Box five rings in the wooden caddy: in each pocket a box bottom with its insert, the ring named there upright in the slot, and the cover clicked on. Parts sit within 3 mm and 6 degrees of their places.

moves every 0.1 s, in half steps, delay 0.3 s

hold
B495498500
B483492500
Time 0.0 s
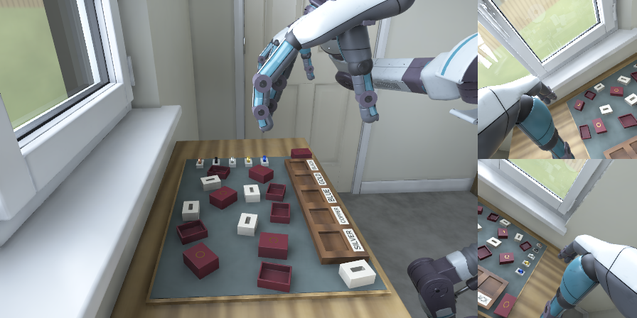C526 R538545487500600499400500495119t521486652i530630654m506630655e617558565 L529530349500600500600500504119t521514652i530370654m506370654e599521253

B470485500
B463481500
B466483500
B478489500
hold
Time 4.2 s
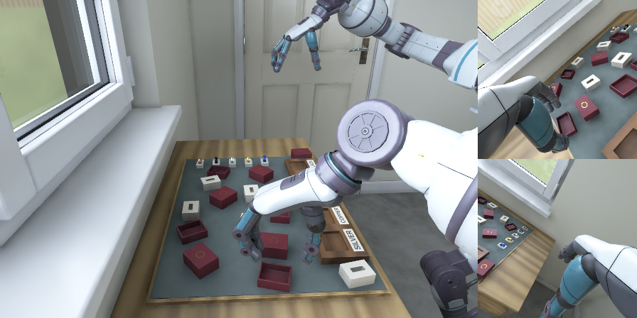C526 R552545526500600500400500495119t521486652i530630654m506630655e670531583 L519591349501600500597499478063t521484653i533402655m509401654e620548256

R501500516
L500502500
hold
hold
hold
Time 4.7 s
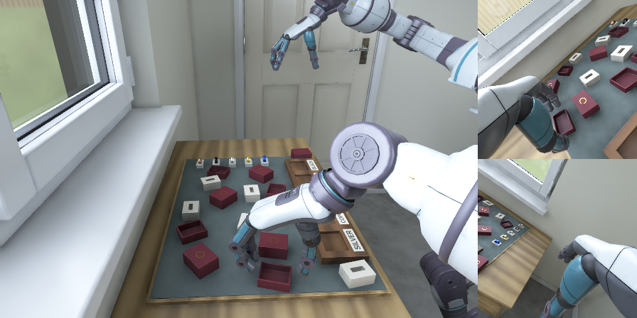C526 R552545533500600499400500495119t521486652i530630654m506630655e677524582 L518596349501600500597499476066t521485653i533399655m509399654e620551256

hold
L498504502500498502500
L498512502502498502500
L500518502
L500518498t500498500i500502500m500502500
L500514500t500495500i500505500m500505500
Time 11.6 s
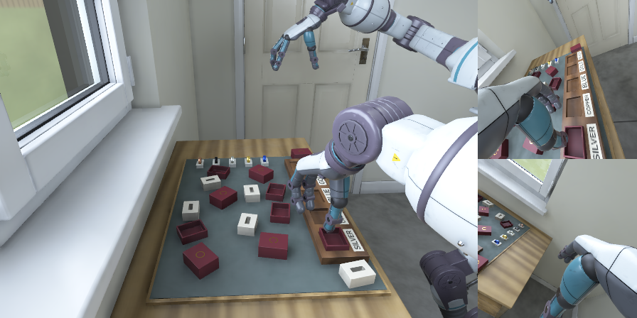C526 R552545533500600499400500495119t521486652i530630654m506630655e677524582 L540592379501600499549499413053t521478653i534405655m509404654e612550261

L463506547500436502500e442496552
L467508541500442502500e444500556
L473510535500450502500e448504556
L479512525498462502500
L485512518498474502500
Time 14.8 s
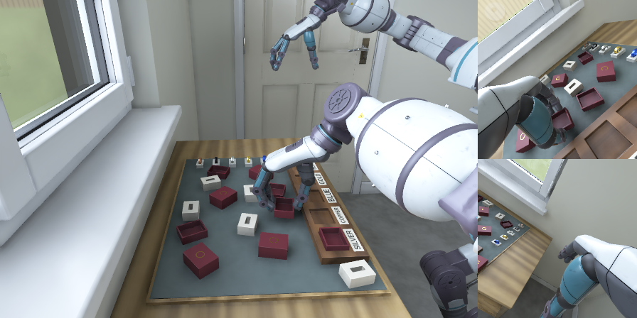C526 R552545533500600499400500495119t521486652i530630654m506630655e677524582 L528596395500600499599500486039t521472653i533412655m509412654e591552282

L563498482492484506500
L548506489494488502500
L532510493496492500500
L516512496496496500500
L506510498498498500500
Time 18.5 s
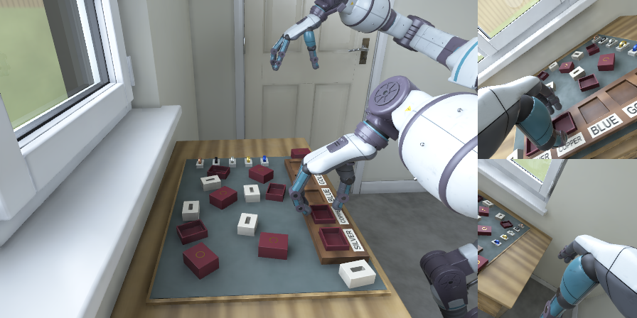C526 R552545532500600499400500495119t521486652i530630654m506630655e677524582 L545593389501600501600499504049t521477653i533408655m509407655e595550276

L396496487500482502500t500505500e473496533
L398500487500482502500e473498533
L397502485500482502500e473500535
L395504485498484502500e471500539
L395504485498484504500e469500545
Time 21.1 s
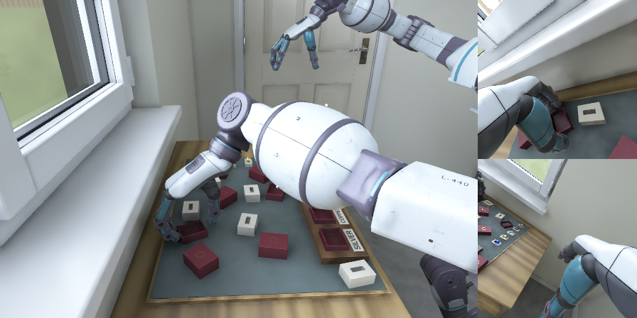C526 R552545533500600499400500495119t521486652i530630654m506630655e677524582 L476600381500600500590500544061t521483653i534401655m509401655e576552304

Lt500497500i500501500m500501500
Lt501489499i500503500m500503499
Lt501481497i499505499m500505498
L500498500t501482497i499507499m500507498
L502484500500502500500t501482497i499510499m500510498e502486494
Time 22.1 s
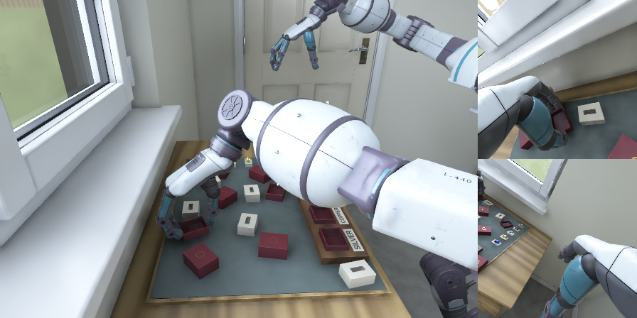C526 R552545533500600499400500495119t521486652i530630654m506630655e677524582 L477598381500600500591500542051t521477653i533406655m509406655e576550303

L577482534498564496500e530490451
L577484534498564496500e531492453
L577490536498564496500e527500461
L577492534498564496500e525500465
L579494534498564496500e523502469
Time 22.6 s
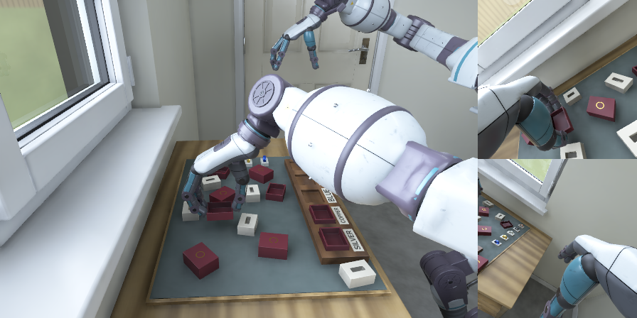C526 R552545533500600499400500495119t521486652i530630654m506630655e677524582 L493591388501600497600499500051t521477653i533407654m509406655e583547292

L579496534498564496500e519504475
L577496534498564496500e517504477
L577498534498566498500e512506486
L579498536498566498500e508506490
L579502534498564498500e504508496
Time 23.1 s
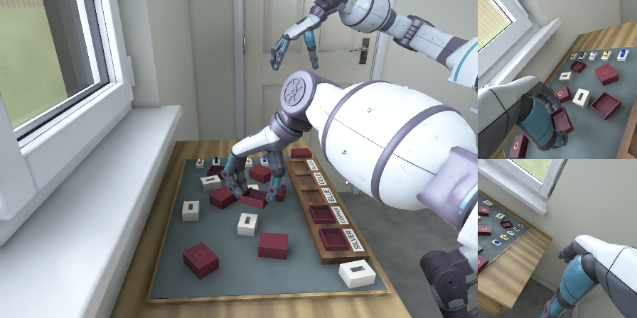C526 R552545533500600499400500495119t521486652i530630654m506630655e677524582 L513589396500600493584496446051t521477653i533407654m509406655e589547284

L579504534498564498500e500510502
L577506532498562498500e498512504
L569508530498556498500e494514508
L559510526500548498500e494514508
L545512521500536498500
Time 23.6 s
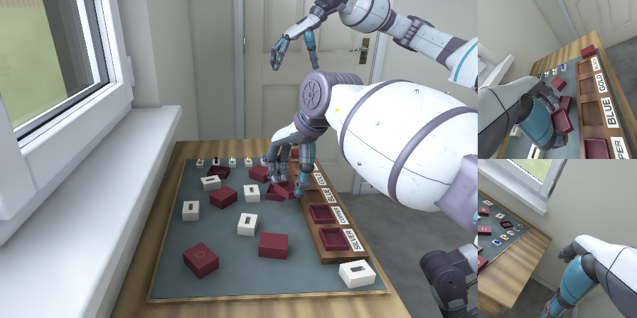C526 R552545533500600499400500495119t521486652i530630654m506630655e677524582 L533589404495599491542494410051t521477653i533407654m509406655e590549282

L532512513500526498500
L516514507500514498500
L506512504500506498500
hold
L500502500
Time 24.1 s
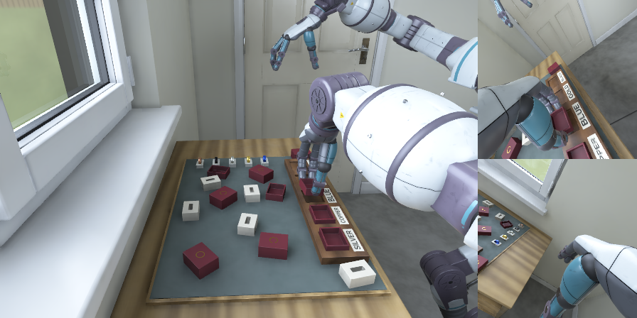C526 R552545533500600499400500495119t521486652i530630654m506630655e677524582 L546592410492599493506493400051t521477653i533407654m509406655e589551284

hold
Lt501482497i500509499
hold
L500506498498500502500
L500510498498500504500
L502510500
L502508500
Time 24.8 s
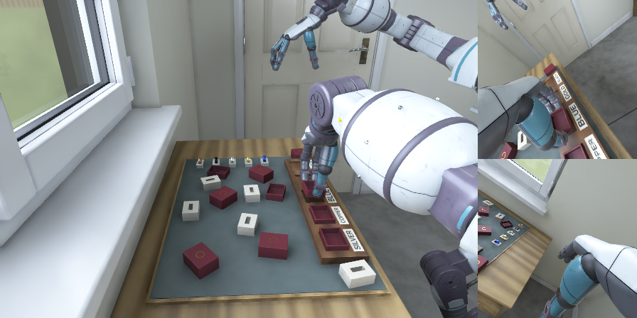C526 R552545533500600499400500495119t521486652i530630654m506630655e677524582 L547593410493599493503493400051t521477653i534406655m509406655e589553284

L502504502
L504504504
L502504502504500496500
L498508498510500490500
L494508494512500488500
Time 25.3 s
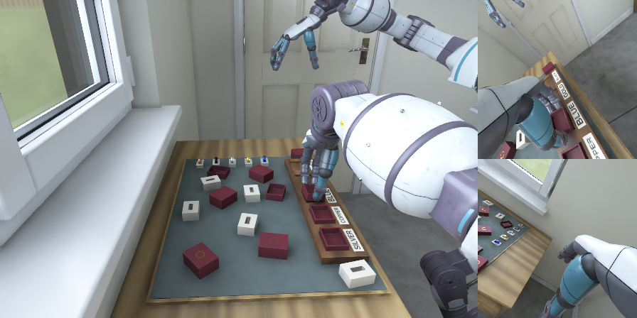C526 R552545533500600499400500495119t521486652i530630654m506630655e677524582 L547596410491599492503492400051t521477653i534406655m509406655e589553284

L494510494510500490500
L496506496504500494500
hold
L500500500
L500500500500500500500
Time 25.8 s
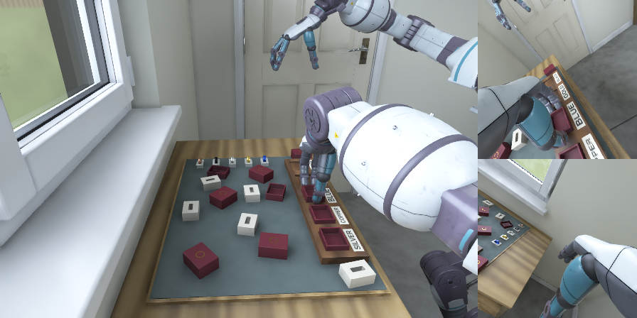C526 R552545532500600499400500495119t521486652i530630654m506630655e677524582 L547597410498600498503498400051t521477653i534406655m509406655e591557283

Lt501486498i499507499m500507498
L500500500500502500500t500495500i500502500m500503500
Lt500501500i500499500m500499500
hold
Li500499500m500499500
Lt500501500i500499500m500499500
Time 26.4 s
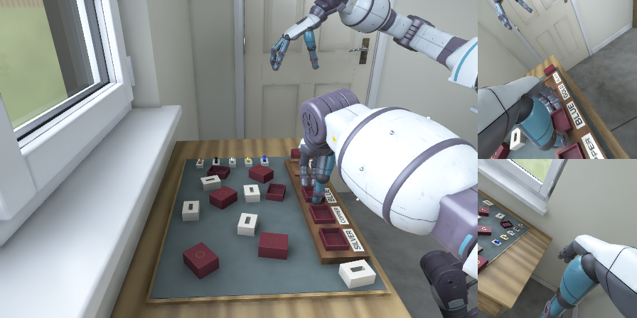C526 R552545532500600499400500495119t521486652i530630654m506630655e677524582 L547597410499600499502499400052t521478653i534406655m509406655e591558283

Lt500503500i500497500m500497500
Lt500504500i500495500m500495500
L500498500m500497500
L500488500i500498500
L496478502i500501500
L478476509500508500500
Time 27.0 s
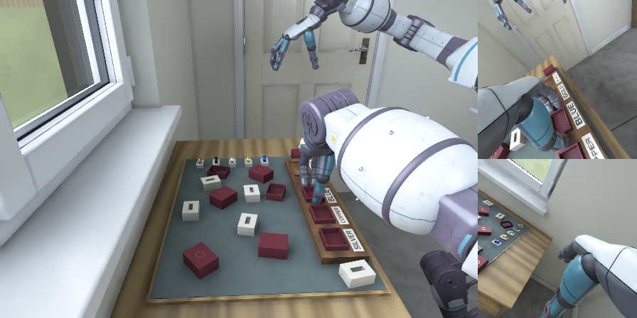C526 R552545533500600499400500495119t521486652i530630654m506630655e677524582 L547597410499600499502499400059t521482653i534402655m509402655e591558283

L457482517500516498500t500501500i500499500m500499500e469492537
L437492526500524498500t500502500m500498500e458496555
L427500528500528498500e454502567
L433506528500526498500i499499500e458508567
L445510524500522498500e466508559
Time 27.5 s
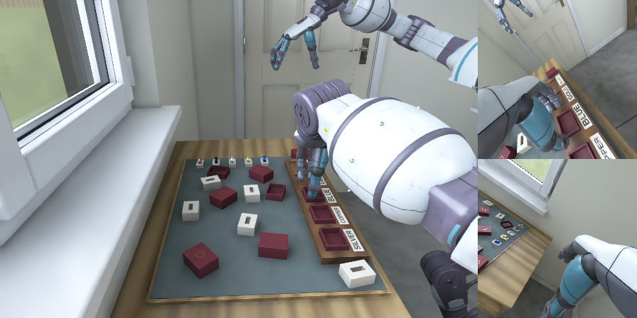C526 R552545532500600500400500495119t521486652i530630654m506630655e677524582 L543593411499600499496499400063t521483653i534401655m509400655e588556287

L458514515500516500500e475506545
L470514511500512502500
L484512504
L494508502
L498504500
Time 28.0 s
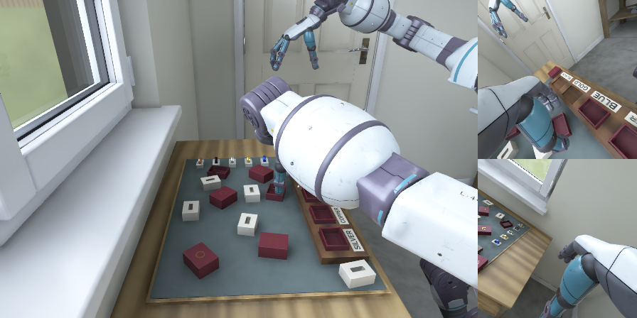C526 R552545533500600500400500495119t521486652i530630654m506630655e677524582 L528594418501600500476500403066t521485653i533399655m509399655e578558302

L500502500500500500500
hold
hold
L500506500
L500512502498500498500
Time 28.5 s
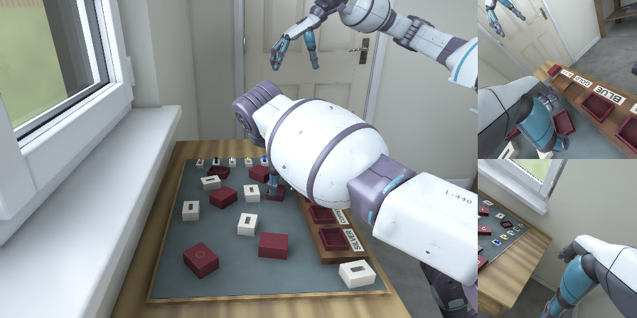C526 R552545533500600499400500495119t521486652i530630654m506630655e677524582 L525596419500600500473500404066t521485653i533399655m509399655e577559304

L500518502
L500520500t500498500i500502500m500503500
L500516498t500495500i500505500m500506500
L500510500
L500504500t500495500i500505500m500506500
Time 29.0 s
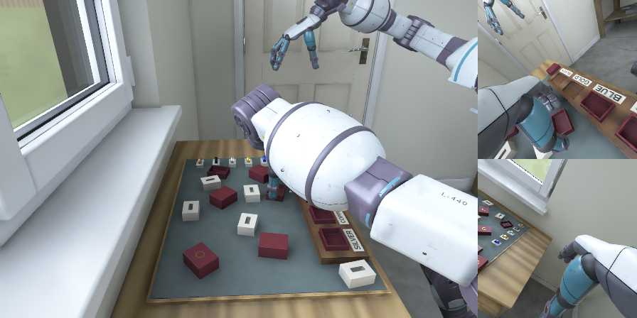C526 R552545533500600499400500495119t521486652i530630654m506630655e677524582 L525599419501600499473499404066t521485653i533399655m509399655e577559305

Lt500496500i500505500m500506500
Lt500496500i500505500m500506500
Lt500500499i500501500m500502499
Lt500492499i500502499m500503498
Lt501485498i500505499m499506498
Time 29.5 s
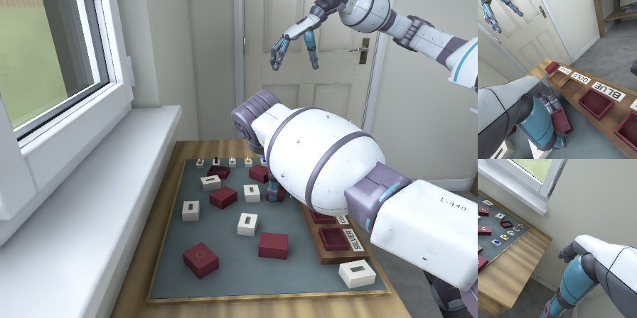C526 R552545533500600499400500495119t521486652i530630654m506630655e677524582 L525601419501600499473499404054t521480654i533406655m509407655e577561305

L500498500t501481498i499508499m499508498
L500486502t501482497
L504472504t501482497i499510499m500510498
L518458511500494502500
L539454523498486506500e503466484
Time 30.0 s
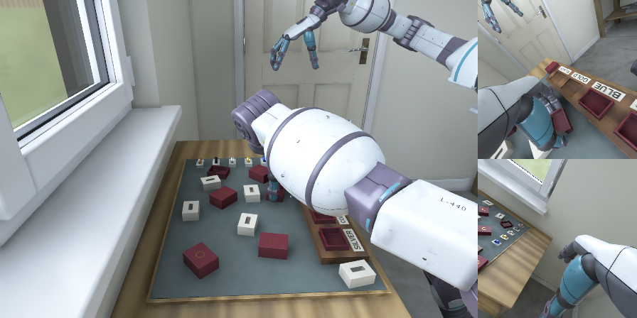C526 R552545533500600499400500495119t521486652i530630654m506630655e677524582 L525600419501600499473499404051t522478653i533407655m509407655e577561304

L559460536496476508500e505460480
L575470546494472510500e503460484
L575488546494472508500e502472490
L563500538494476506500e498478498
L543512527496484504500e498490500
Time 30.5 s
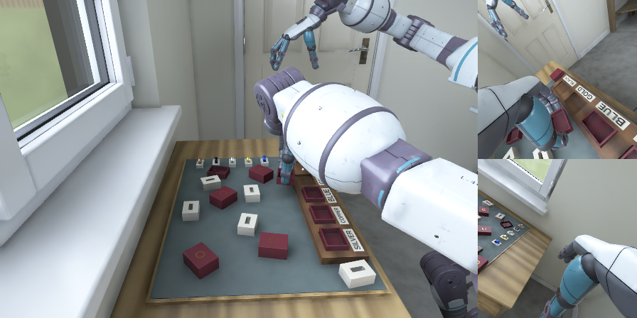C526 R552545532500600499400500495119t521486652i530630654m506630655e677524582 L534591424497600497485496401051t522478653i533407655m509407655e578554302

L529516517498490504500
L514516508
L506512502
L500508500502500498500
hold
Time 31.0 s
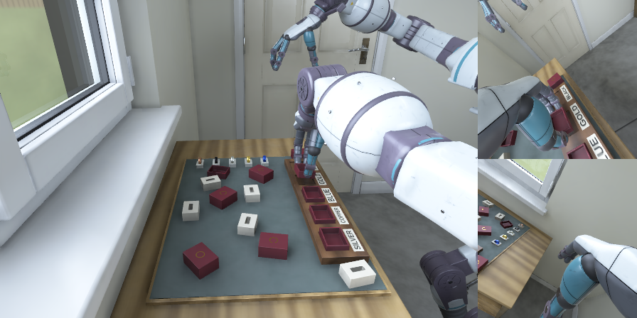C526 R552545533500600499400500495119t521486652i530630654m506630655e677524582 L546592431493599491501491400051t522478653i533407655m509407655e577549302

hold
hold
L502504498498498502500
L502508496
L502510496498498502500
L500508498
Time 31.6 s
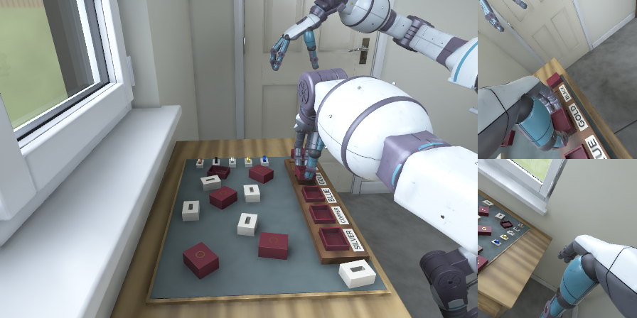C526 R552545533500600499400500495119t521486652i530630654m506630655e677524582 L546594431493599492502492400051t522478653i533407655m509408655e577551302

L502504504
L502502506
L500504502506500494500
L496508496510500490500
L494510494510500488500
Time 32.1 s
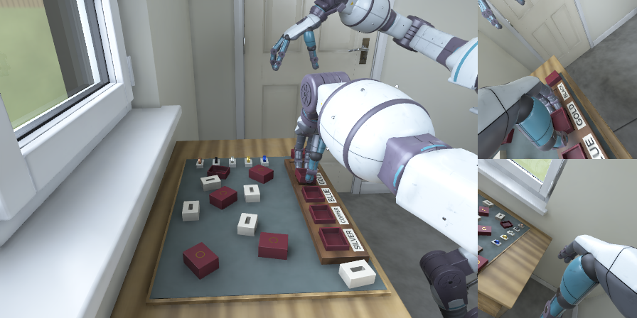C526 R552545532500600499400500495119t521486652i530630654m506630655e677524582 L547595431492599491503491400051t522478653i533407655m509408655e578551301

L496508494508500490500
L496504498506500494500
hold
L500502500
hold
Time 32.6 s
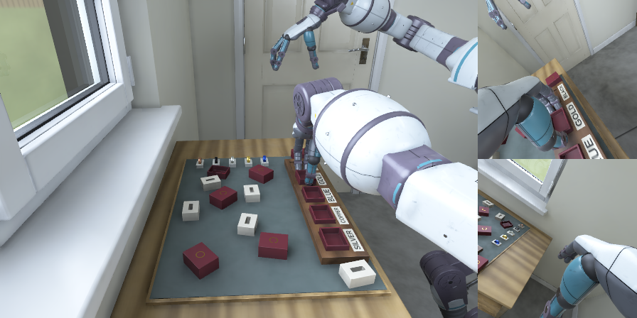C526 R552545532500600499400500495119t521486652i530630654m506630655e677524582 L547597431500600497502497400051t521479653i533407655m509408655e579555300

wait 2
Lt500491499i500504499m500505499
L500500500500502500500t500499500i500500501m500501500
Lt500501500i500499500m500499500
hold
Lt500501500i500499500m500499500
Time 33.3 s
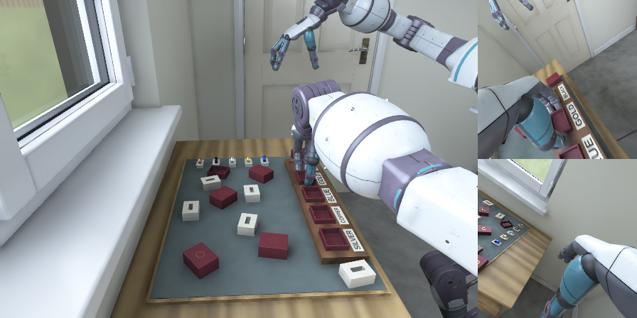C526 R552545533500600499400500495119t521486652i530630654m506630655e677524582 L546597431501600498502498400051t521479653i533407655m509408655e579556299

Li500499500m500499500
Lt500504500i500495500m500495500
L500496500t500505500i500494500m500494500
L498484500500498500500t500503500
L492474502500494500500t500499500e496478502
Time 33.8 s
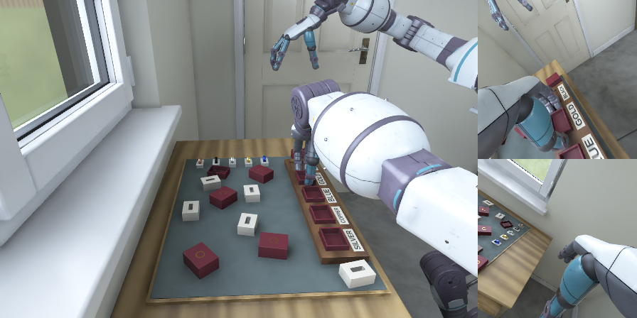C526 R552545533500600499400500495119t521486652i530630654m506630655e677524582 L546597431501600498502498400055t521481653i534406655m509406655e579556299

L468472509500480500500i500501500m500500499
L440476516500464500500t500501500i500499500m500499500
L419486523500450500500m500498500
L405492525500442500500t500502500i500498499e481474533
L399494527502438502500e479472539
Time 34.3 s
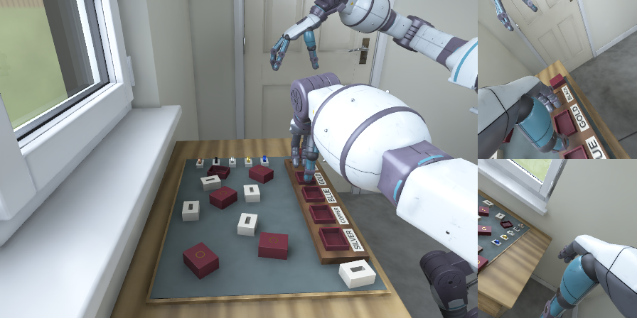C526 R552545532500600499400500495119t521486652i530630654m506630655e677524582 L544593431501600498508498400063t521484653i534400655m509400655e578553300

L399496527502438504500e477478547
L401500527500438504500e476482553
L399502527500438504500e474484563
L399506527500438504500e474486569
L401508527500438506500e474490577
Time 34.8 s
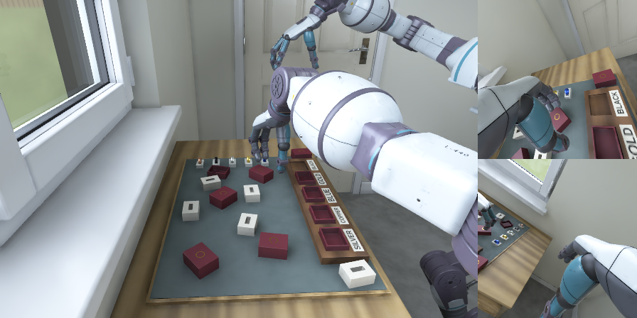C526 R552545533500600500400500495119t521486652i530630654m506630655e677524583 L521591438503600499554498416067t521485653i534399654m509398655e573547309

L411512523500444506500e478494573
L425514520500454504500e482496567
L442514514500466504500
L460514509498476504500
L478514505498486504500
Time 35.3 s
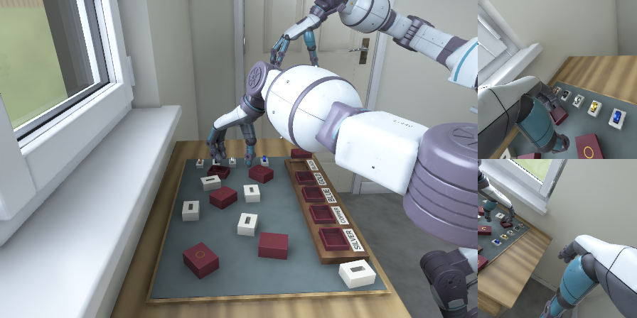C526 R552545533500600500400500495119t521486652i530630654m506630655e677524583 L496592445502600500589498454067t521485653i534398654m509398655e567544327

L490512502500492502500
L496508500
hold
hold
hold
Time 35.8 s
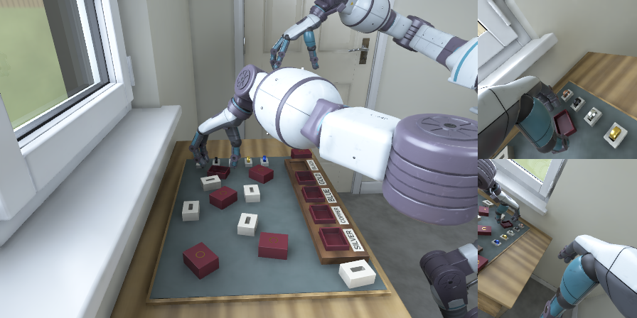C526 R552545533500600499400500495119t521486652i530630654m506630655e677524582 L487596447501600500596499472067t521485653i534398654m509398655e565545336

L502506500
L502512500500498500500
L502518500
L502520502t500498500i500502501m500502500
L500518500t500495500i500505501m500506500
L500512500i500505500
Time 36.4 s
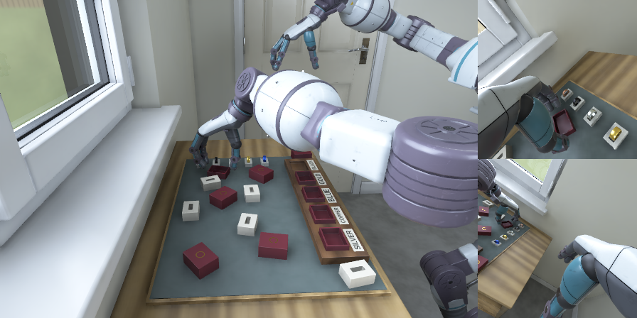C526 R552545533500600499400500495119t521486652i530630654m506630655e677524582 L487597447501600500596500473067t521485653i534398654m509398655e565546336

Lt500495500i500505500m500506500
Lt500496500i500506500m500506500
Lt500496500i500505500m500506500
Lt500501500i500506500m500501500
Lt500494499i500503499m499503499
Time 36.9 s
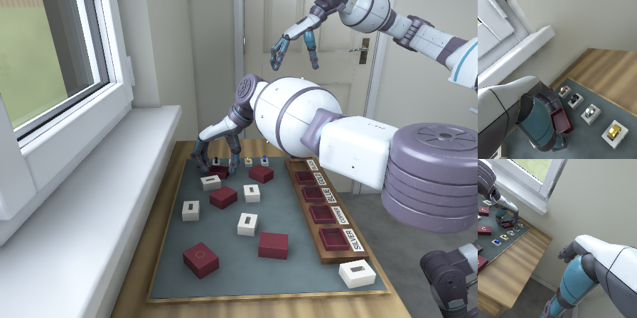C526 R552545533500600499400500495119t521486652i530630654m506630655e677524582 L487601447501600500596500474057t521481653i534404655m509404655e565548336

Lt501487498i499505499m499505498
L500498500t502480497i499507499m499508498
L504486500500502500500i499508499m500508498
L510470502500506500500t501481497i500510498m500510497e500480494
L532462503498520500500e503476480
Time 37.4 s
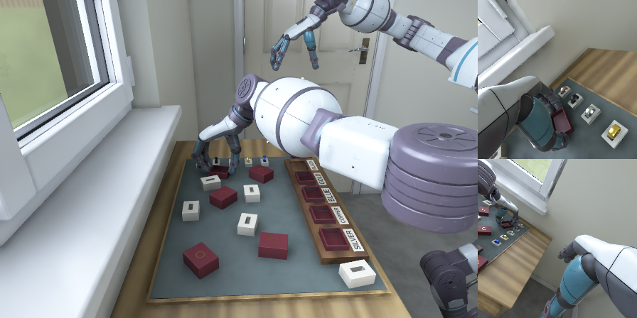C526 R552545533500600499400500495119t521486652i530630654m506630655e677524582 L487601447501600500596500474052t521480653i534407655m509408655e565548336

L556462506496536500500e507480466
L580470507496550500500e509488458
L592478507494558498500e511492454
L598484509494562498500e511498460
L598488509494564498500e511502464
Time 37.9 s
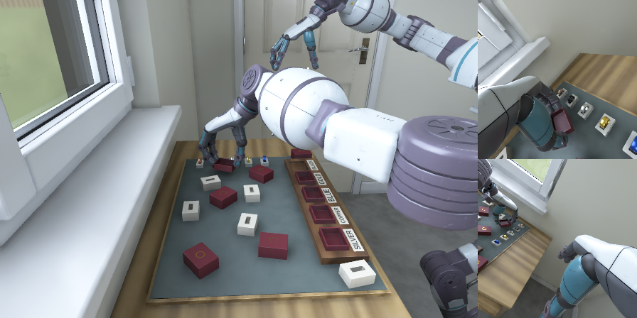C526 R552545533500600499400500495119t521486652i530630654m506630655e677524582 L493594448500600499592499461051t521479653i534408654m509408654e566544332

L598492509496564498500e509504470
L598496509496562498500e507506476
L598500509494562498500e505510484
L598502509494562500500e504512490
L588506509496556500500e502514496
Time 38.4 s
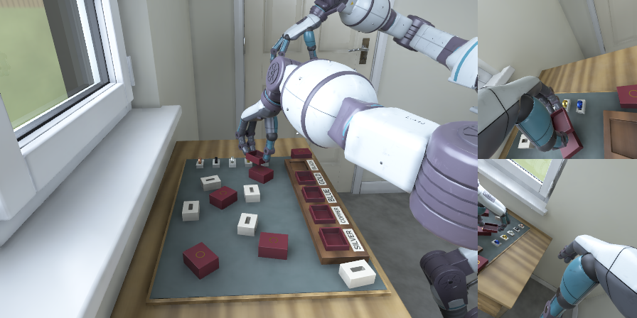C526 R552545533500600499400500495119t521486652i530630654m506630655e677524582 L518590450497600494559497420051t521479653i534408654m509408654e568543322

L574508508498546498500e502514496
L556510504498536498500
L540514503498526498500
L520514503
L508512502500504498500
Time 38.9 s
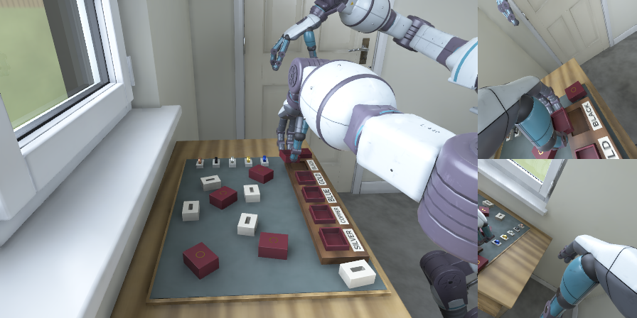C526 R552545533500600499400500495119t521486652i530630654m506630655e677524582 L540591451492599493514494401051t521479653i534408654m509408654e569546319

hold
L500504500
hold
hold
L502504498498500500500
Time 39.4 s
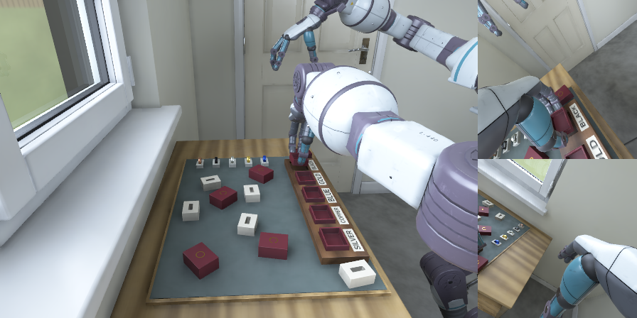C526 R552545533500600499400500495119t521486652i530630654m506630655e677524582 L546593452492599493502493400051t521479653i534408654m509408654e570548319

L502510496496500502500
L502510496
L500508500
L502504504
L504502504502500498500
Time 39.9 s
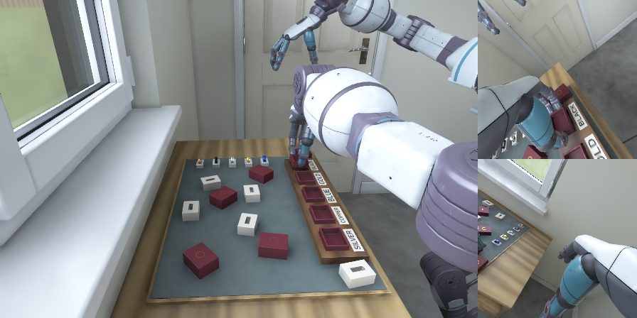C526 R552545533500600499400500495119t521486652i530630654m506630655e677524582 L546595451491599491502491400051t521479653i534408654m509408654e569548319

L500504502506500494500
L496508496510498490500
L494510494510498488500t502481497i498509499m500508498
L494510494508500490500
L496504498506500494500
